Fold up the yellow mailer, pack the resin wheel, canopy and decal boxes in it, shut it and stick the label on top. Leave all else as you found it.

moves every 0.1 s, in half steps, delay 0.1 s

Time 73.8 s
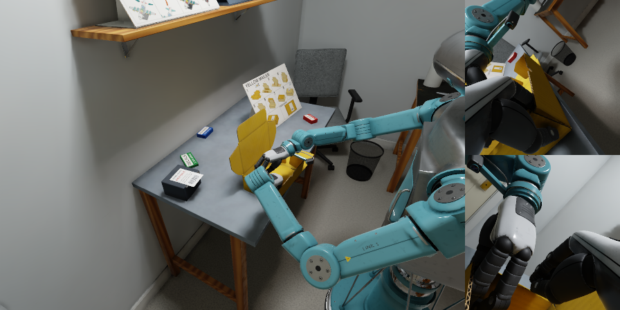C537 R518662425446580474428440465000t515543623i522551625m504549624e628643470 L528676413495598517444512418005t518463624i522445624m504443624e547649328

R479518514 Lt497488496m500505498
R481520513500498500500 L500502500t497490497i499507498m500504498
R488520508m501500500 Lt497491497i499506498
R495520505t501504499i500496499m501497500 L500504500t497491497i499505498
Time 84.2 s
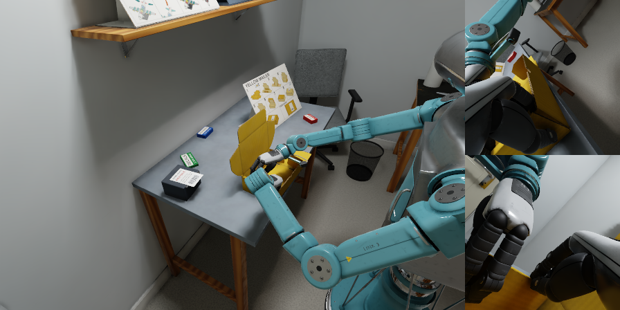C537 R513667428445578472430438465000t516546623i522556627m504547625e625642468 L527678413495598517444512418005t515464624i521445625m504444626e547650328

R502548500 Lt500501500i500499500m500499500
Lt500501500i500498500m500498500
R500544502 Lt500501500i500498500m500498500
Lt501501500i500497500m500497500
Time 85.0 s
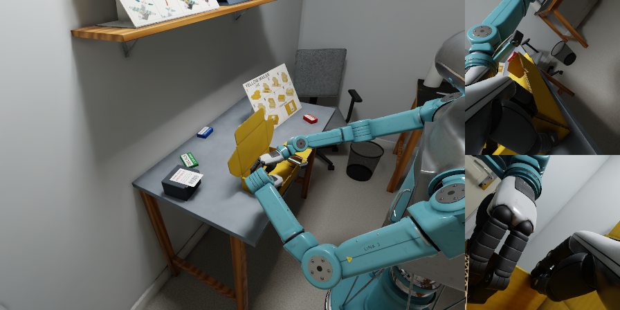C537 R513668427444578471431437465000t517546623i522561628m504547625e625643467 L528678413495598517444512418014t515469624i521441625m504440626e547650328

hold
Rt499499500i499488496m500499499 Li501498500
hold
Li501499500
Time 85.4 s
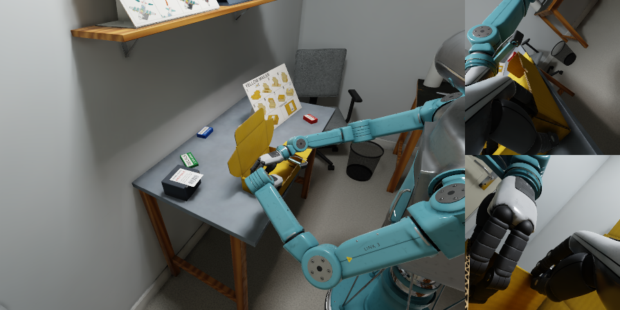C537 R513668427444578471431437465000t516546623i523562628m504547625e625643467 L528678413495598517444512418014t515469624i521440625m504440626e547650328

R501534504 L498500502t500503500i500494500m500495499
R503526507t499500500 L497496504
R503518507 L495494505t500502500i500494501
R503510507 L493496505m500499500
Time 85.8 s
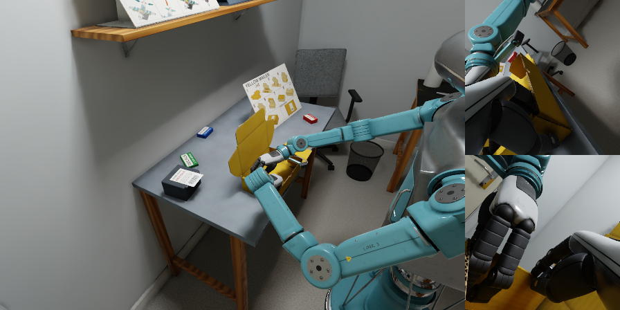C537 R514668428444578472430438465000t516545623i523561628m504547625e625643468 L527677414496598517444512418021t515471624i521435625m504436625e547649328

R503504505i498489497m501500500 L493498503i500501500
R502492502t499497501i498493498m500503500 L498500502i500503500
R502484502t499493502i499498499m500509501 L500492502497496504500t500502500i500501500m500498500
R500478502t499492501i500502499m500510501 L500480502491492506500i500499500
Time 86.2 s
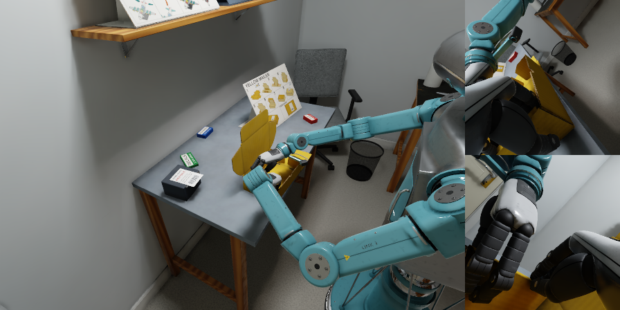C537 R514666429446580473429440464000t516543623i521555626m504549625e625641470 L527676414495598517444511418021t515471624i521435625m504435625e546649329

R500478500e498482510 L500470500489492506500t500504500i500496500m500496500
R500480500t500495500i500504500m500505500 L500470500493494505500
R511480527500500502500t500496500i500504500m500503500 L500468500495498503500t500504500i500496500m500496500
R529480571497502504500t500491500i500508500m500508500 L500460502495500503500t500504500i500496500m500496500
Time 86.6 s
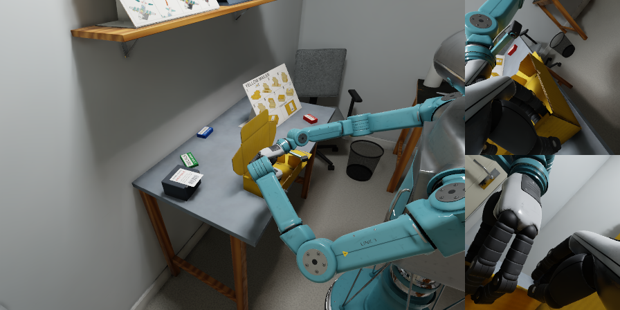C537 R514662429446580473429440464008t515536624i521558625m504559625e625638471 L526670414490599511448504415029t515475624i521431625m504431625e544646330

R547484601497504505500t500487500i500513500m500512500 L501456516498502502500t500504500i500496500m500496500
R561486604497506505500t500484500i500516500m500515500 L499460536500506502500t501504500i500496500m500496500
R575492595496506507500t500485500i500515500m500515500 L496472558501512504500t501504500i500496500m500496500
R587498587496504507500i500509500 L496488579505514505500
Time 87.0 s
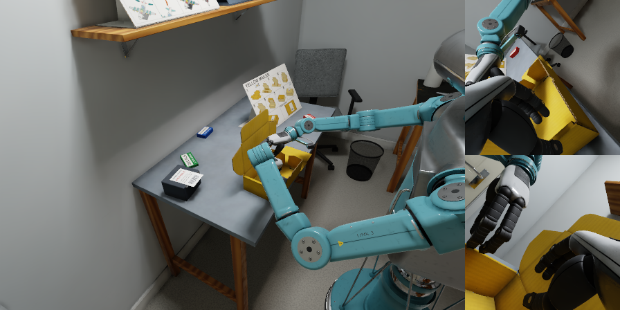C537 R525658450442577473430436468038t515521624i521574625m504573626e637639480 L526661419489599510445502416039t515480624i521426625m504426625e542641335

R597506575496504507500e606518530 L504512582509512508500t500502500
R603514564496506507500e612518521 L514540572508506510500
R608524552496506507500e616524503 L516568550508500510500
R609530546496504507500e615528486 L509588524
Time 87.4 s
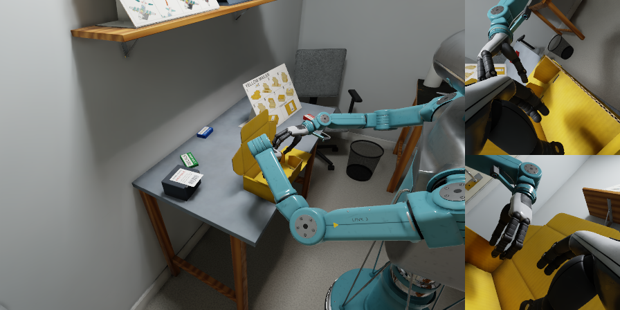C537 R546659465436573474433431472052t515514624i521580625m504581626e660643487 L527666436484598515439502421043t515482624i521424626m504424625e543639348

R610538543496504507500e609530473 L503584505502500502500
R608546540496504507500e604532462 L500564498
R606552542496506507500e593532453 L500542498
R602558543496506507500e580530447 L500532498
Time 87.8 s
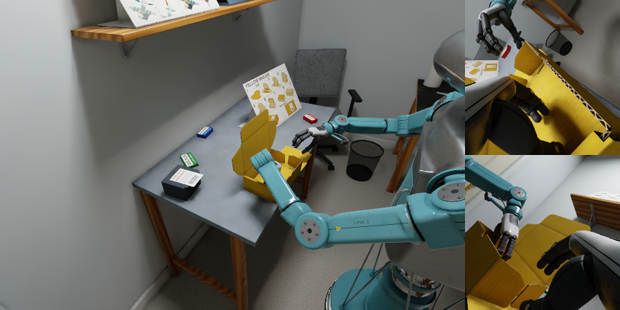C537 R569667475431568475436427476052t515513624i521580625m504581626e684649482 L528682437483597516439502421043t515482624i521424626m504424625e548644349

R589558543496504507500e559524451 L500524500
R570552539497504505500 L498526498
R539554528
R505564513 Li500498500
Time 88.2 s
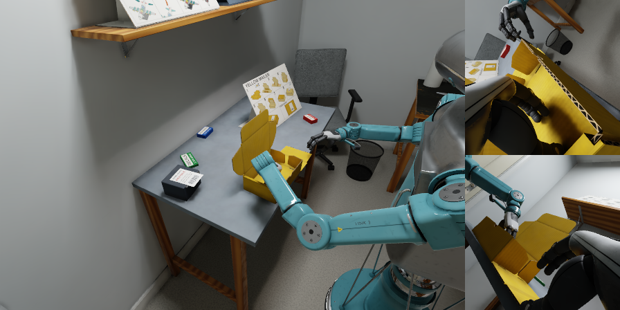C537 R588679483427564476439423479052t515513624i521580625m504581626e698655471 L528682437482597517439503420044t515484624i521425625m504424625e549645349

R489554504
R490528500
Lt501498501i500498501
hold
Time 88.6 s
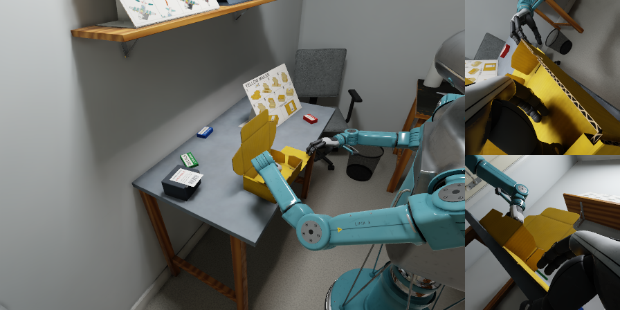C537 R586686484427564476439423480052t515513624i521580625m504581626e694658469 L528682437482597517439502420044t515483625i521425625m504424625e548645349

Li501497501
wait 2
R495504503
hold
Lt501498500
R497502504 Li501496501
hold
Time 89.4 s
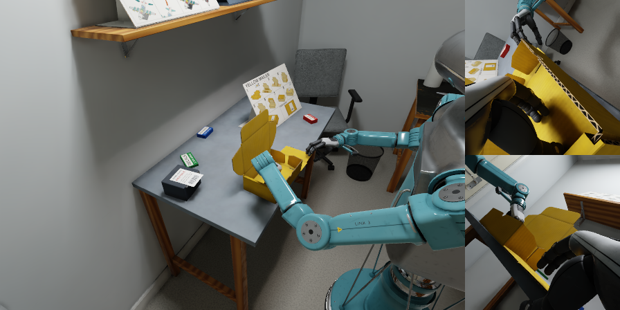C537 R586686484427565476439424480052t515513624i521580625m504581626e694658469 L528682437482597517439502420043t515483625i521425625m504424625e548645349

R493500503 Li501496500
R471498502
R452494505 Lt501499499i500496500
R460476504501496496500
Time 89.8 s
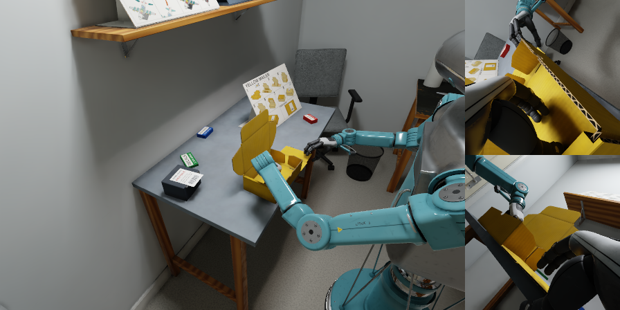C537 R581685484427564476439423480052t515513624i521580625m504581626e689659470 L528682437481597517440502420044t515482624i521424625m504424625e548645349

R479456504502490492500e494468542 Lt501499500
R476430499504484489500e488448561
R460414494507480485500
R448410485507478483500
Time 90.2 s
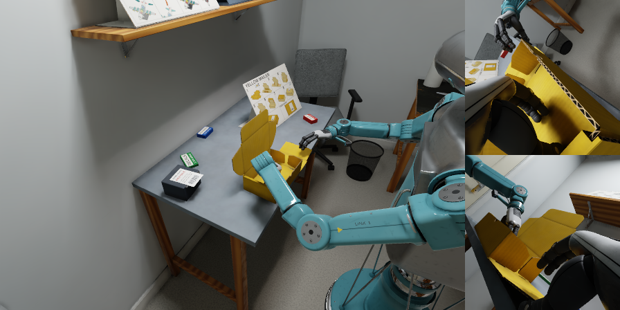C537 R576674484434570472436428472053t516512624i521580625m504581626e687653478 L528682437482597517439503420044t515482624i521424625m504424625e548645349

R440416476507476483500 L500524498
R431424466509476484500t499502500 Li501497501
R428432455511476484500 Lt501499501
R426448442512476482500
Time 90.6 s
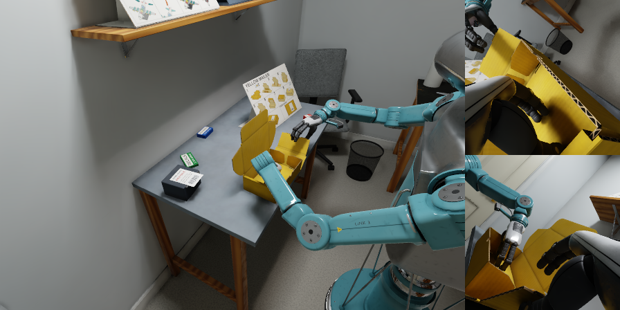C537 R564657477449579467434439456054t515511624i521580625m504581626e673642489 L528682437482597517440502420044t515483624i521424625m504424625e548645349

R428462432511476484500t500503500
R437478430511482486500t500503500e411468498 Li502496501
R453492441511488486500t500501500i500498500m500497500
R495500497508494491500t500507500i500496500
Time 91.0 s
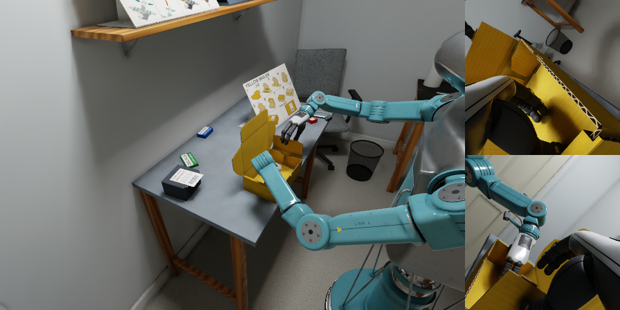C537 R550650461466588468435453440052t515513624i521580625m504580626e649633490 L528682437481597517440502420043t515482625i521424626m504424625e548645349

R536502554m500498499
R555498581t501508499i500496499m500498499
R557496581t501507499i500495499m500497499 L500526498
R559516579498496502500t500507499i500495500m500496500
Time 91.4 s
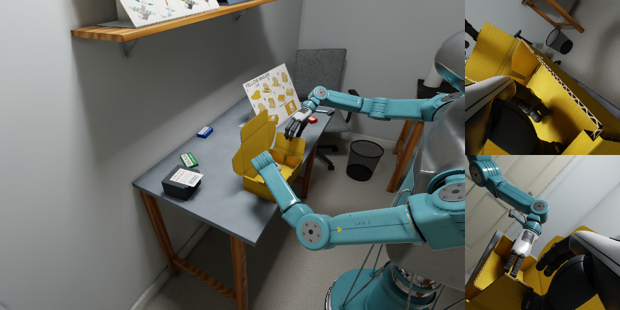C537 R558650473467589469435454439042t515520624i521575625m504577625e654632492 L528682437482597517440503420043t515482625i521424626m504424625e548645349

R563538582495494503500t500506499i500496500m500496500 Li501496500
R569548583495492503500t500506499i500495500m500496500
R569550581495490505500t500507499i500494499m500496500e524502503
R559560571490486508500t500495502i500503501m500500501e496504497 Lt501500500
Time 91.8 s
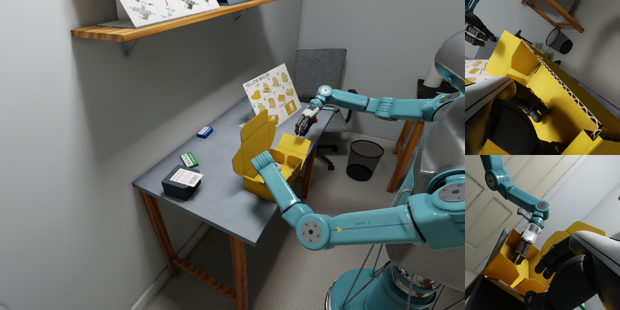C537 R573657490466587465439451437028t516527623i521569625m504572625e663633493 L528682437481597517440502420043t515482625i521424625m504424625e548645349

R544572556488482510500t500493502i500505501
R511570518490484508500
R480556488493488505500
R476534485
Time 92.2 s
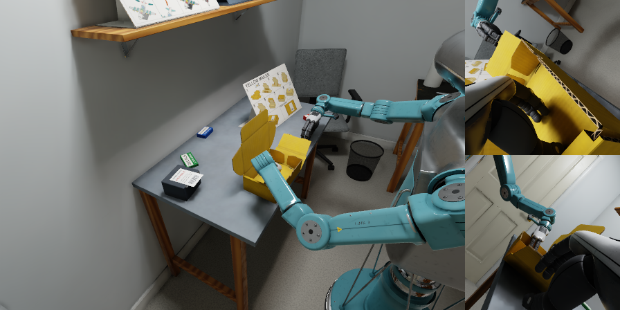C537 R580670497464581454450442436036t515522625i521572625m504572625e658635491 L528682437481597517440502420044t515483624i521424625m504424625e548645349

hold
hold
R498502502 Lt501500500
R494500499t500498500i500501500m500501500 Lt501500500
R484484491500498498500 Lt500500501
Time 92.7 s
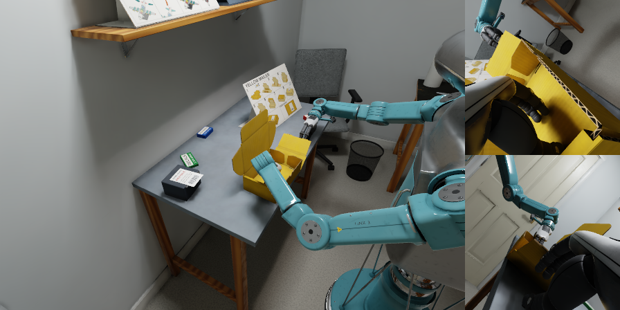C537 R578672496465581453452441435036t515522625i521572626m504573625e652636489 L528682437481597517440502420044t515482624i521424625m504424625e548645349

R472464478503498496500i500501500m500501500 Lt500500501
R463454462505498497500t500497500i500503500m500503500
R461454451507500495500t500498500i500502500m500502500
R456462444507500495500t500495500i500505500m500506500
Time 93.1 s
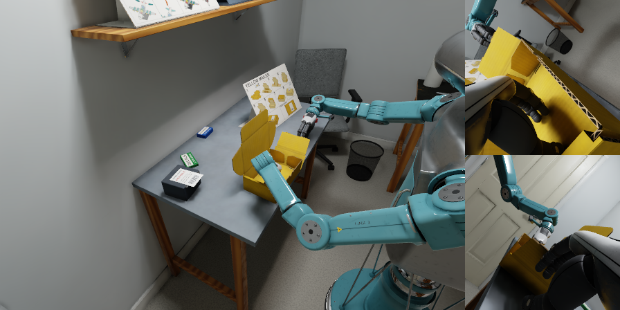C537 R573666491467583454451444433040t515520625i521574626m504574625e653635490 L528682437481597517440502420044t515482625i521424625m504424625e548645349

R453472441507500495500t500498500i500501500m500503500e492494500 Lt501500500
R450484437505500495500t500495500i500505500m500508500e482494498
R450494437505500495500t500498500i500502500m500504500
R456508444507500495500t500494500i500506500m500509500
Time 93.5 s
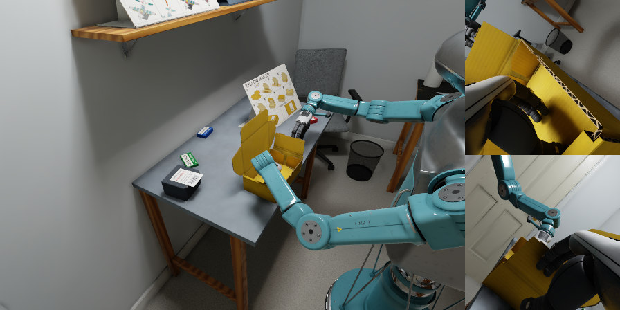C537 R563659478470586459449450430048t515516625i521578626m504579625e651634490 L528682437481597517440502420044t515483624i521424625m504424625e548645349

R464518456507500495500t500498500i500502500m500504500
R472528466t500496500i500504500m500507499
R479532473498500502500t500500499i500501500m500503500
R486530481493500505500m500502500
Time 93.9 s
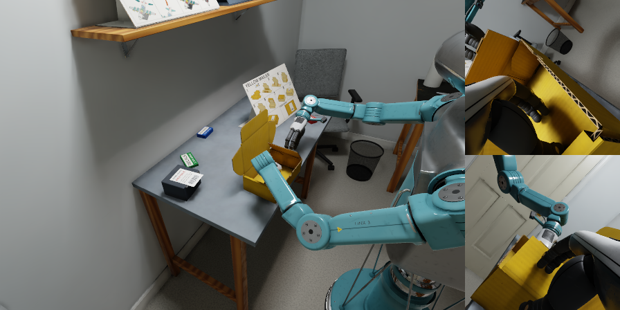C537 R556662468473589463448454428056t515512625i521581625m504585625e646635487 L528682437481597517440502420044t515483624i521424625m504424625e548645349

R489524485491500506500t500503500i500499500m500499500
R492520488491500506500m500496500
R492520488495500505500t500505500i500496500m500495500 Li500496501
R492518490505500497500m500495500
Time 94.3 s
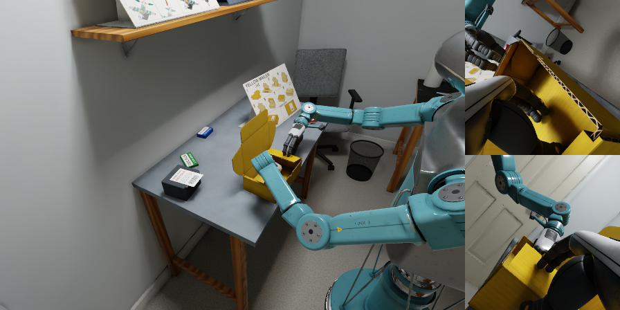C537 R554666464469585458450448431055t515513624i521580625m504585625e645640485 L528682437482597517440502420044t515483624i521424625m504424625e548645349

R490516490517500487500t500504500i500495500m500495500
R489518492526500481500t500503500m500495500 Lt501499500
R491524492531500478500t500499500i500495500m500495500
R493526494531500478500i500501500m500495500
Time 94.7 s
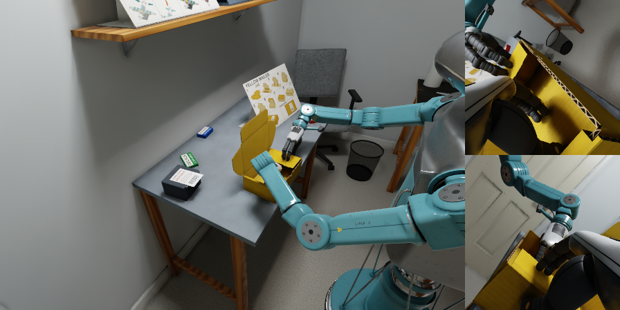C537 R553670462476591466447459426045t515517624i521575625m504579625e643638485 L528682437482597517439503421044t515483624i521424626m504424625e548645349

R495524497529500477500i500502500m500495500
R496522501524500480500m500499500 Li501496500
R497520504521502486500t500507500i500494500m500499500e487480504
R501518504517506495500 Lt501500500i501497500
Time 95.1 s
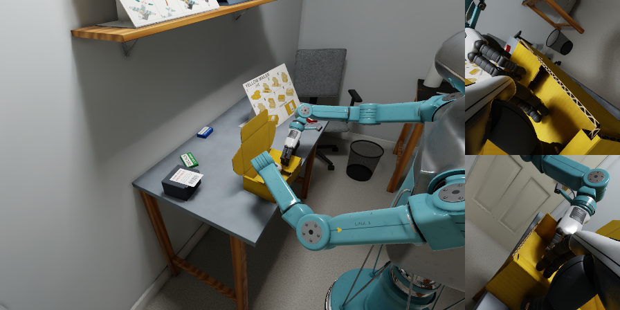C537 R552675462492599488442486420044t515516624i521575625m504575625e638632485 L528682437482597517439503420044t515482624i521423625m504424625e548645349

R503514505515512505500t500506499i500494499m500498500
R503514505516514511500t500505499i500494499m500497500
R504514503514512511500t500504499m500497500
R502510502509506506500
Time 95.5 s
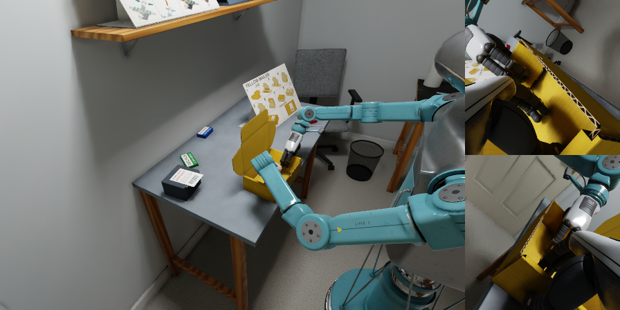C537 R553677463488599500436493423034t515523624i521570625m504573625e642633487 L528682437482597517439503420044t515483624i521424625m504424625e548645349

R499506504504502503500t501503500i500496500m500498500 Lt501500501
R499504504t500503500m500498500
R499502504498500502500t500504500i499495500m500498500 Li501497501
R501502506491498506500t500506500i499494499m500497500 Lt502500501
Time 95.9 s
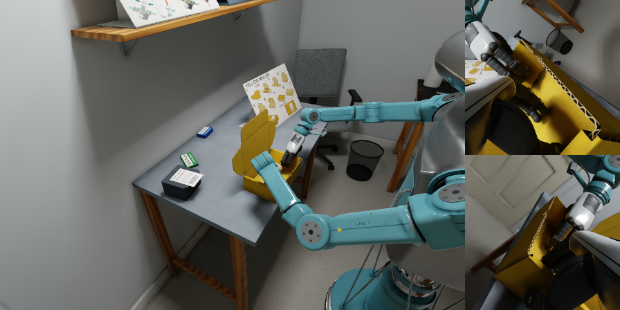C537 R554678463485599505434494425028t515526623i522567625m504570625e645633488 L528682437481597517440502420044t515482624i521423625m504424625e548645349

R502502509483496515500t501507499i499493498m500496499
R504500511478496518500t501509498i500491498m500496499
R504498511478496518500t501509498i500491498m500496499 Li501498501
R502498509478496520500t501509498i500491498m500496499
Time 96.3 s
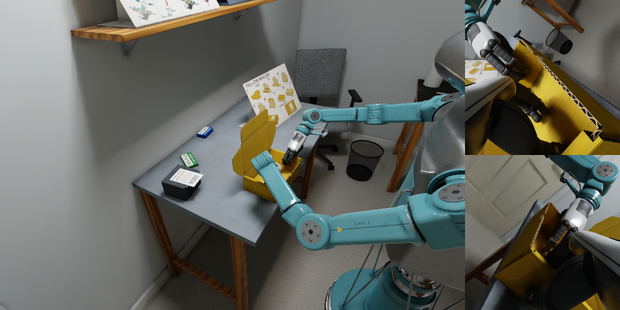C537 R554678464476597494437480425021t515530623i521564625m504566624e649636488 L528682437481597517440502420044t515483625i521424626m504424625e548645349

R502496509478496520500t500509497i500490497m500496499
R502496509478498520500t500511497i499489497m500495499 Li501497500
R502496509480498518500t500512497i499489497
R501494506487498512500t501513497i499488497m500495499 Lt501500500
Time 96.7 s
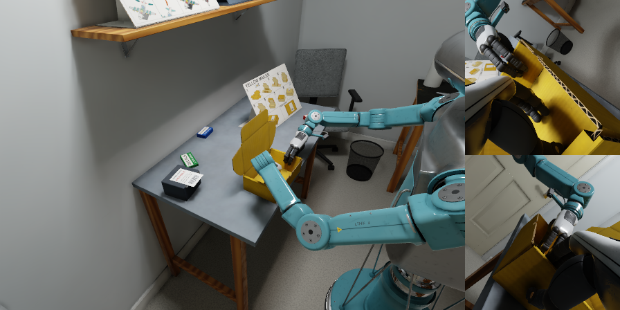C537 R555677464463590478444459428018t516531623i521563625m504565625e653642486 L528682437482597517439503420044t515483625i521424626m504424625e548645349

Rt501515496i500487496m500494498
R499496504t501517495i499485495m500492498
Rt501518494i499484494 Lt501500500
Rt501519494m500492497
Rt501520493i499483494
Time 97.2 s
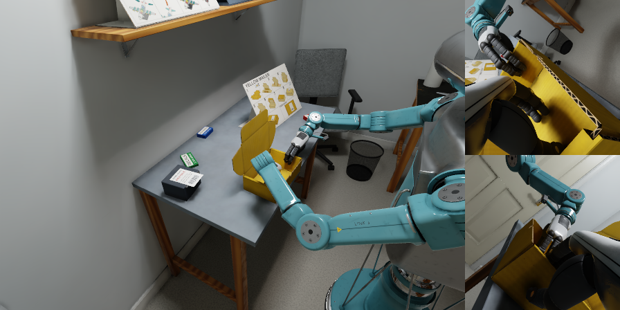C537 R555677465459587473447453430017t515532624i521562626m504564626e654644485 L528682438482597517440503420044t515482624i521423625m504424625e548645349

R498502502
Rt502522492i499482493m501491496
hold
Rt502524491i500480492m501490496 Li501498500
Rt502521493i500483494m500492497
Rt501509498i499493498m500496499
Rt499500500i499500500m500501500
Rt500499500i499501500m500501500
